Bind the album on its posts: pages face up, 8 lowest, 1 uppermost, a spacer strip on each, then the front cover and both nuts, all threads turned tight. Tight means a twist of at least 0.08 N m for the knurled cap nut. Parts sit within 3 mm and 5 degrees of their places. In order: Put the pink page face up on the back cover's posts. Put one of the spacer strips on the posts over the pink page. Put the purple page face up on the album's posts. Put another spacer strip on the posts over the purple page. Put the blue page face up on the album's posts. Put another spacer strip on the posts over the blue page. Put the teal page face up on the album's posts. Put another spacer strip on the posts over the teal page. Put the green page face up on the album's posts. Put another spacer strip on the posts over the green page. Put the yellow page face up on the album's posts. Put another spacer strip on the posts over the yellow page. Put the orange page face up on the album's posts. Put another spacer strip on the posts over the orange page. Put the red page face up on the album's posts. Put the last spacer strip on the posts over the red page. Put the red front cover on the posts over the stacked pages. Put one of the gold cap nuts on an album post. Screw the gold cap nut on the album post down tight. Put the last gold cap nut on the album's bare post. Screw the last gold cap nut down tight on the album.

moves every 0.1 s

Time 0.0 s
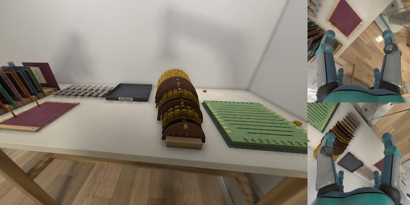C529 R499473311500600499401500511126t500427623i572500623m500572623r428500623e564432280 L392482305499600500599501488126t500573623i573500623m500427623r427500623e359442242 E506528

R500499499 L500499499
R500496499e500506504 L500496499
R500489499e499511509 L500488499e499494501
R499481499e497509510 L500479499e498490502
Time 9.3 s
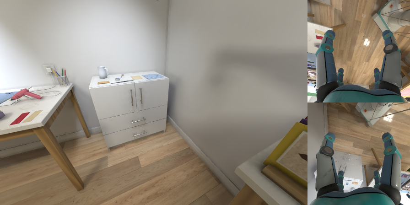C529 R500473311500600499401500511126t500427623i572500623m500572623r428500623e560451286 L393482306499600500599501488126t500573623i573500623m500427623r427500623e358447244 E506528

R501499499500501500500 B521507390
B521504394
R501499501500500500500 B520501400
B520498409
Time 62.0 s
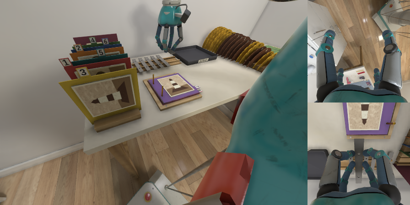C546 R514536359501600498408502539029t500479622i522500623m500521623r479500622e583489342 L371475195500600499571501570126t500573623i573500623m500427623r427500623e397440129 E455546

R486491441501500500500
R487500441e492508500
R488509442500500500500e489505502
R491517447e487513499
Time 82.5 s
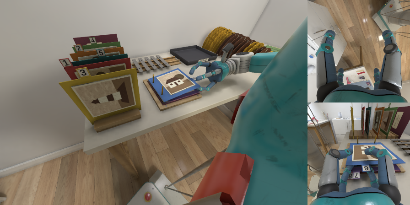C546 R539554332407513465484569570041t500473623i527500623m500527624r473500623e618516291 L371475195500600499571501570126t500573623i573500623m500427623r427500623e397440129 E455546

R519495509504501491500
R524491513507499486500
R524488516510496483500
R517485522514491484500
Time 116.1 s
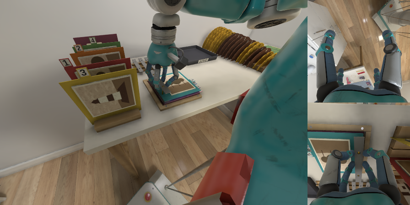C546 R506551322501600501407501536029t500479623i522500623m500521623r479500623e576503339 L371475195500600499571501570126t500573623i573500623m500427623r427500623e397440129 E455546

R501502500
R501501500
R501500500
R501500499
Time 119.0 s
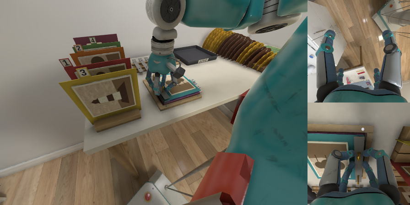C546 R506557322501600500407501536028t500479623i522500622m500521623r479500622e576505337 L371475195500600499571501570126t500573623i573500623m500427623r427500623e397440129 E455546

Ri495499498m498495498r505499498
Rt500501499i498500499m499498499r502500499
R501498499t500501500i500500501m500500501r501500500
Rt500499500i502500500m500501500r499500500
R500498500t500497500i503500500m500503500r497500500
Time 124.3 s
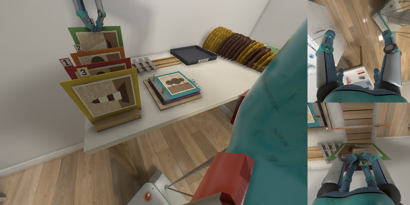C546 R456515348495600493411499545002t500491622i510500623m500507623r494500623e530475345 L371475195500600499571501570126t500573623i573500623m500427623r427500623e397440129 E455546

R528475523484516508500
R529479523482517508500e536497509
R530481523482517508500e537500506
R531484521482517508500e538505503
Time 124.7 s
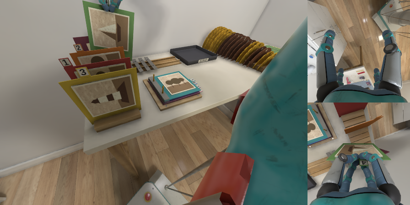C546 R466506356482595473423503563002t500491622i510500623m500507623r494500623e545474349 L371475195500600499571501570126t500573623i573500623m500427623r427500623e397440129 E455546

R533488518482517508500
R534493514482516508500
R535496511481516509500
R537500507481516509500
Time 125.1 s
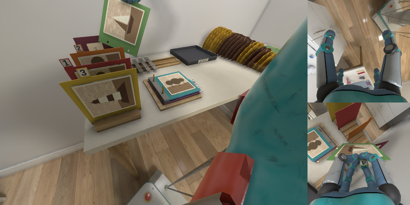C546 R480502363461581456440514579002t500491622i510500623m500507623r494500623e563478349 L371475195500600499571501570126t500573623i573500623m500427623r427500623e397440129 E455546

R540504503481516509500
R541509499481515509500
R542513495481515509500
R543519490481515509500
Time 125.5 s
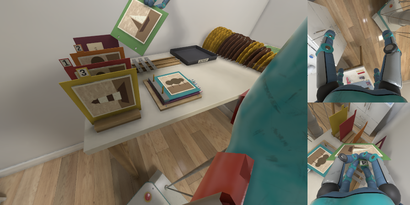C546 R499505364437557447459533585002t500491622i510500623m500507623r494500623e585485342 L371475195500600499571501570126t500573623i573500623m500427623r427500623e397440129 E455546

R543524485481514509500
R543530479481514508500e549515466
R542535475481513508500e545523459
R541537471482512508500e537534453
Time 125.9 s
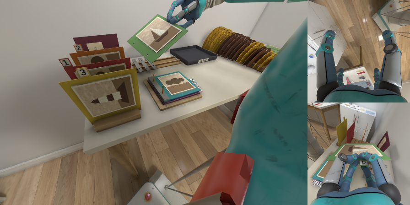C546 R517517356420532450471552580002t500491622i510500623m500506623r494500623e606493327 L371475195500600499571501570126t500573623i573500623m500427623r427500623e397440129 E455546

R539539470483512507500e528541449
R535539472485511506500e521536450
R531537474486509505500
R522529481490506504500
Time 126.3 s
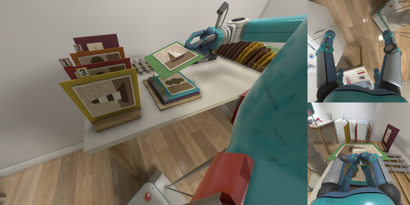C546 R532533344410513459478568570002t500491622i510500623m500506623r494500623e617508306 L371475195500600499571501570126t500573623i573500623m500427623r427500623e397440129 E455546

R513522489494503503500
R505512495
hold
hold
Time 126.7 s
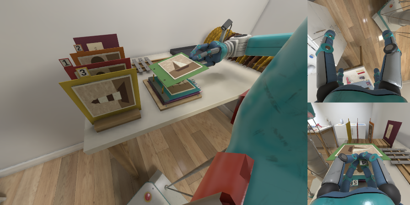C546 R536539341408509461478571567002t500491622i510500623m500506623r494500623e617511301 L371475195500600499571501570126t500573623i573500623m500427623r427500623e397440129 E455546

hold
R500505499500501502500
R500512499499501504500
R501514499499501504500
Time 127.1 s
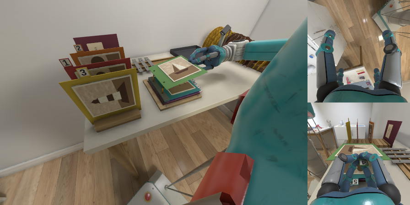C546 R536543341408505462476570567002t500491622i510500623m500506623r494500623e615513301 L371475195500600499571501570126t500573623i573500623m500427623r427500623e397440129 E455546

R501512500500501503500
R500508499
R500504499
R500502499
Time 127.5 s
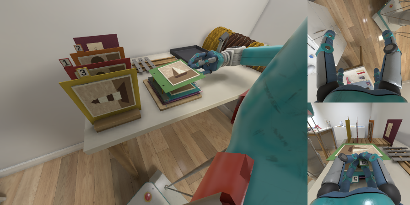C546 R536546341407503463476570567002t500491622i510500623m500506623r494500623e613516300 L371475195500600499571501570126t500573623i573500623m500427623r427500623e397440129 E455546

R500502500
R500503500
R500503500
R501502500
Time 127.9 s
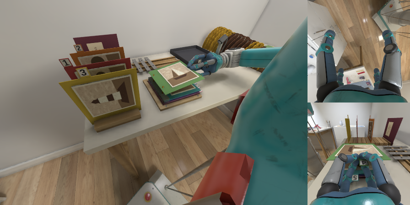C546 R536548341407503463476570567002t500491622i510500623m500506623r494500623e613517300 L371475195500600499571501570126t500573623i573500623m500427623r427500623e397440129 E455546

hold
R501500499
hold
R500500499
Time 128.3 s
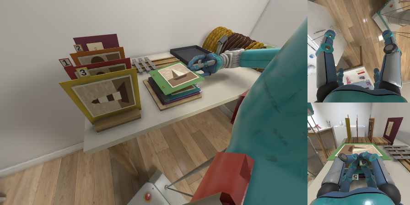C546 R536549341407503463476570567002t500491622i510500623m500506623r494500623e612517300 L371475195500600499571501570126t500573623i573500623m500427623r427500623e397440129 E455546

hold
R500499500
R500499501
hold
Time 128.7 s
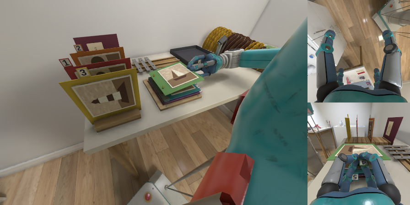C546 R536549341407503463476570567002t500491622i510500623m500506623r494500623e612518300 L371475195500600499571501570126t500573623i573500623m500427623r427500623e397440129 E455546

hold
R501500500
R501501500
R500501499
hold
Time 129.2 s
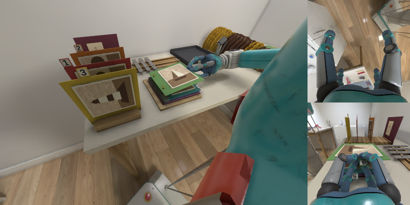C546 R536550341407503463476570567002t500491622i510500623m500506623r494500623e612518300 L371475195500600499571501570126t500573623i573500623m500427623r427500623e397440129 E455546

hold
hold
R500500500501500498500
R500501500502500496500
R499501499502500496500
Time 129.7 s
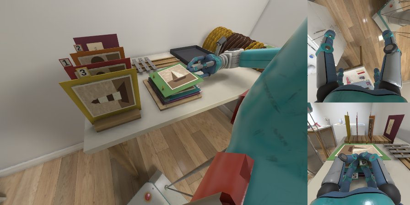C546 R536550341407507463478569568002t500491622i510500623m500506623r494500623e612517300 L371475195500600499571501570126t500573623i573500623m500427623r427500623e397440129 E455546

R499500499501500496500
R500500500501500498500
hold
R500499500
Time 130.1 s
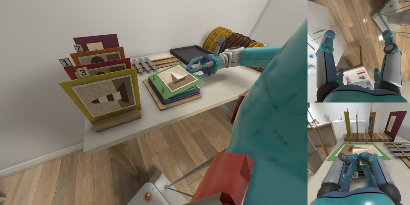C546 R536551341408510463480569570002t500491622i510500623m500506623r494500623e613516300 L371475195500600499571501570126t500573623i573500623m500427623r427500623e397440129 E455546

hold
Rt500527477i462500461m500461459r537500461
R500499499500500499500t500519485i471500474m500471473r527500474
R499498499501500498500t500499496i494500493m500496493r503500493
R499498499501500498500t500484501i514500500m500517500r483500500
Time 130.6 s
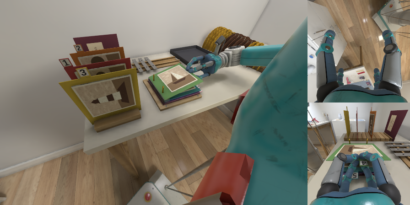C546 R535551341408512463481569570003t500491621i510500622m500507622r493500622e614516300 L371475195500600499571501570126t500573623i573500623m500427623r427500623e397440129 E455546

R500499500501500498500t500481502i517500501m500521501r479500502
R501499500t500482503i519500502m500523502r477500503
Rt500493501i510500501m500511501r489500501
Rt500499500i503500500m500503500r497500500
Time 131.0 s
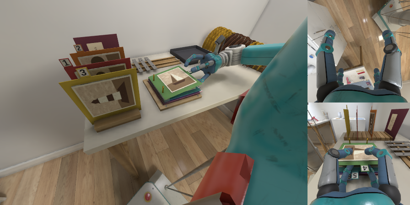C546 R535551341408514463482569570043t500472623i528500623m500528623r472500623e614515300 L371475195500600499571501570126t500573623i573500623m500427623r427500623e397440129 E455546

Ri499500500r501500500
R502499501500500499500
R510498504502500496500
R519495509504500491500
R523491512507499486500
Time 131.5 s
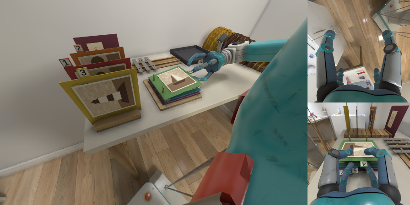C546 R539550343409521464487568572041t500473623i527500623m500527623r473500623e617511301 L371475195500600499571501570126t500573623i573500623m500427623r427500623e397440129 E455546

R522487515510496483500e515463515
R514484521514491485500e505465525
R505482525516486488500
R496483526516482491500
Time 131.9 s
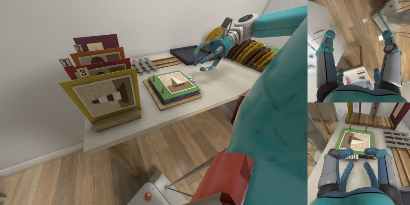C546 R546545351422548461491554584041t500473623i526500623m500527623r473500623e619497311 L371475195500600499571501570126t500573623i573500623m500427623r427500623e397440129 E455546

R490484525516481493500
R484486524516481493500
R479489521516481493500
R474491519517481493500
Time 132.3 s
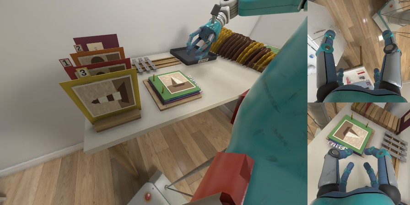C546 R539540361441566454470535589041t500473623i526500623m500527623r473500623e609492325 L371475195500600499571501570126t500573623i573500623m500427623r427500623e397440129 E455546

R471492518517481493500
R468493516516481493500
R466495514516482493500
R466497514517482493500
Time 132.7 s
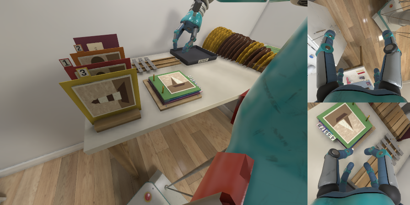C546 R526538369462583459448518584041t500473623i526500623m500527623r473500623e594491336 L371475195500600499571501570126t500573623i573500623m500427623r427500623e397440129 E455546

R466499513517481493500
R467501512516481493500
R469505511516481493500
R471509510516481493500
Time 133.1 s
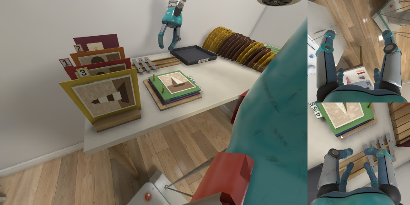C546 R512540375482594472427506568041t500473623i526500623m500527623r473500623e578491343 L371475195500600499571501570126t500573623i573500623m500427623r427500623e397440129 E455546

R472512509516481493500
R474516507516481494500
R477519506514483494500
R483520504511487495500
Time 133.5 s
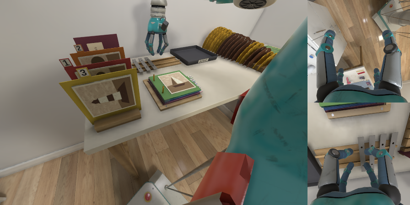C546 R501547379497600492411501546041t500473623i526500623m500527623r473500623e565493345 L371475195500600499571501570126t500573623i573500623m500427623r427500623e397440129 E455546

R489518503508491497500
R495511501
R499502500501499500500
hold
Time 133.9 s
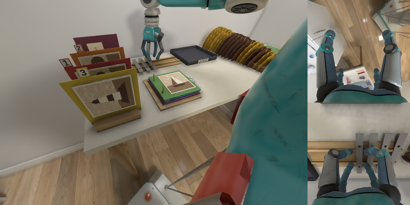C546 R498553380500600499408500538041t500473623i526500623m500527623r473500623e561495344 L371475195500600499571501570126t500573623i573500623m500427623r427500623e397440129 E455546

hold
R501499499
hold
R500502499
R500507499
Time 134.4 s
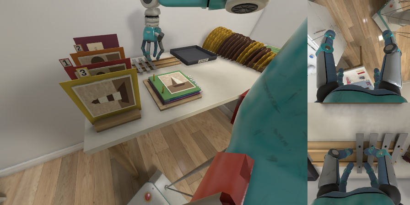C546 R498553380500600499408500538041t500473623i526500623m500527623r473500623e561495344 L371475195500600499571501570126t500573623i573500623m500427623r427500623e397440129 E455546

R500511499
R500512500
R501511499
R500508499
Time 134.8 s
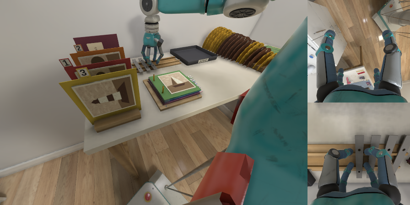C546 R498559380500600499408500538041t500473623i526500623m500527623r473500623e560498343 L371475195500600499571501570126t500573623i573500623m500427623r427500623e397440129 E455546

R500506499
R500504499
R500503500
R500502500
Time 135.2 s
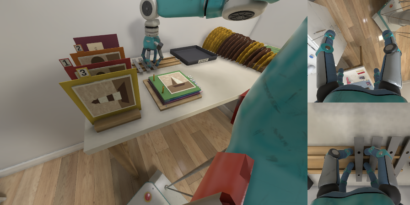C546 R498561380500600499408500538041t500473623i526500623m500527623r473500623e559499343 L371475195500600499571501570126t500573623i573500623m500427623r427500623e397440129 E455546

hold
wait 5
R500498499
hold
hold
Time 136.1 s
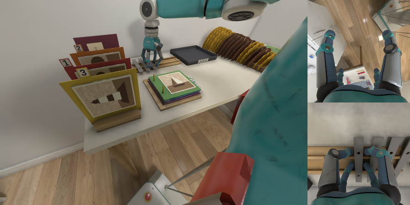C546 R497562379500600499408500538041t500473623i526500623m500527623r473500623e559499343 L371475195500600499571501570126t500573623i573500623m500427623r427500623e397440129 E455546

hold
Rt500505500i495500500m500496500r505500500
hold
Rt500505500i495500500m500496500r505500500
Rt500504500i496500500m500496500r504500500
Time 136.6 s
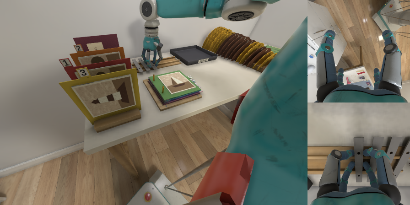C546 R497562379500600499408500538031t500478623i522500624m500523623r478500623e559499343 L371475195500600499571501570126t500573623i573500623m500427623r427500623e397440129 E455546

Rt500501500i498500500m500499500r502500500
Rt500504498i493500497m500494498r506500497
hold
Rt500506498i492500497m500493498r507500498
Rm500494498
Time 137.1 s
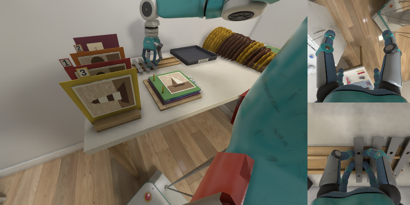C546 R497562379500600499408500538029t500479623i521500623m500522623r479500623e559499343 L371475195500600499571501570126t500573623i573500623m500427623r427500623e397440129 E455546

hold
Rr506500498
R501494499
R501485498
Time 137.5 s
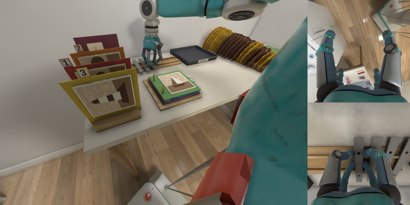C546 R498560379500600499408500538029t500479623i521500623m500522623r480500623e560499343 L371475195500600499571501570126t500573623i573500623m500427623r427500623e397440129 E455546

R501474491
R502463479
R504460466e520485504
R505462456
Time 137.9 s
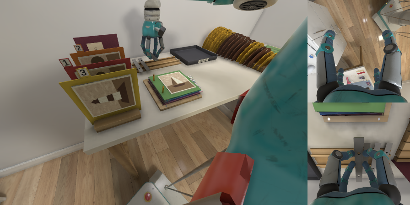C546 R499545368500600499408500538029t500479623i521500623m500522623r480500623e566493345 L371475195500600499571501570126t500573623i573500623m500427623r427500623e397440129 E455546

R506469449499500500500
R507478444498500499500
R509488441
R509495440
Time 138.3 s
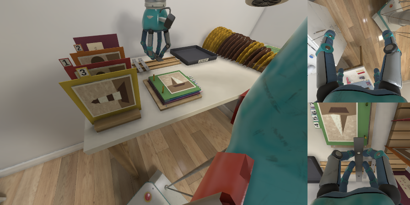C546 R502537344501600498408501538029t500479623i521500623m500521623r480500623e573492344 L371475195500600499571501570126t500573623i573500623m500427623r427500623e397440129 E455546

R510504442500499500500
R510516448
R509522460500499501500
R506521474501500501500
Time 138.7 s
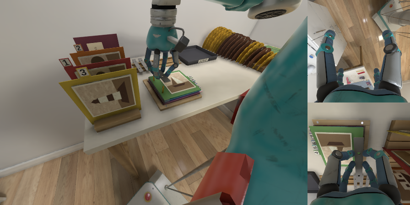C546 R506544324500600500407500537029t500479623i521500623m500521623r480500623e576498341 L371475195500600499571501570126t500573623i573500623m500427623r427500623e397440129 E455546

R503514487
R501506495
hold
hold
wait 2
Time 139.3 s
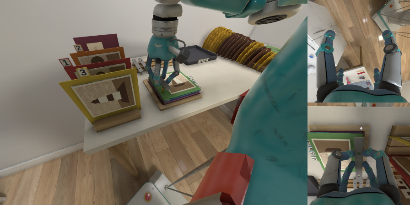C546 R506547322500600500407500538029t500479623i521500623m500521623r480500623e576500340 L371475195500600499571501570126t500573623i573500623m500427623r427500623e397440129 E455546

R501501500
R501503500
R501504500
R500503499
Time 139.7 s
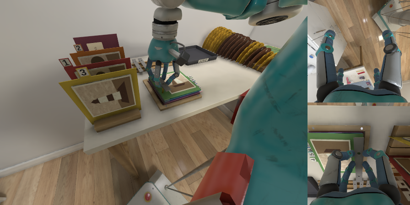C546 R506549322500600500407500537029t500479623i521500623m500522623r480500623e577501339 L371475195500600499571501570126t500573623i573500623m500427623r427500623e397440129 E455546

R500502499
R501502500
R501502500
R500502500
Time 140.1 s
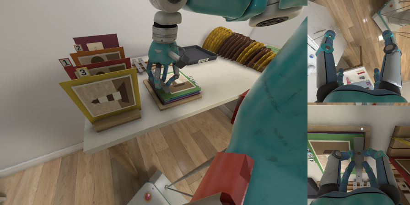C546 R506550322500600500407500538029t500479623i521500623m500521623r480500623e577502339 L371475195500600499571501570126t500573623i573500623m500427623r427500623e397440129 E455546

R500502500
R501502500
R501501500
R501501499
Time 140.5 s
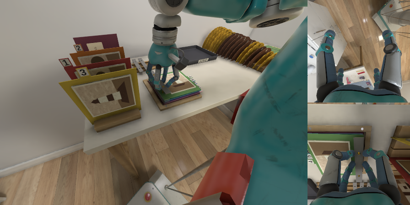C546 R507552322500600500407500538029t500479623i521500623m500522623r480500623e577502339 L371475195500600499571501570126t500573623i573500623m500427623r427500623e397440129 E455546

hold
hold
R499499499
hold
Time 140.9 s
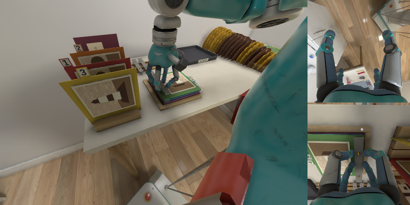C546 R506552322500600500407500538029t500480623i521500623m500521623r479500623e577502338 L371475195500600499571501570126t500573623i573500623m500427623r427500623e397440129 E455546

R499499500
R500499501
hold
R501500500
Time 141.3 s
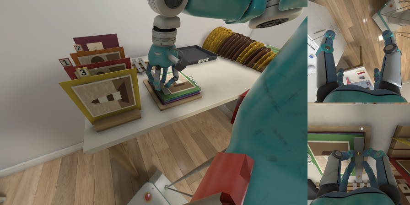C546 R506552322500600500407500538029t500480623i521500623m500521623r480500623e577502338 L371475195500600499571501570126t500573623i573500623m500427623r427500623e397440129 E455546

R501501499
hold
Ri494500498m501495498
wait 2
R500500500m501495498
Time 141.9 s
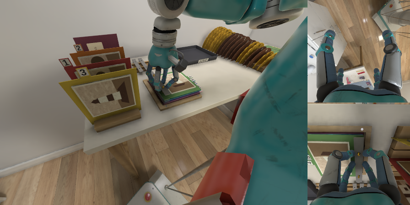C546 R506553322500600500407500538029t500480623i521500623m500522623r480500623e577503338 L371475195500600499571501570126t500573623i573500623m500427623r427500623e397440129 E455546

R500502500500500499500m501495498
R501504499m501495498
R501504499m501495498
R500504499m501495498
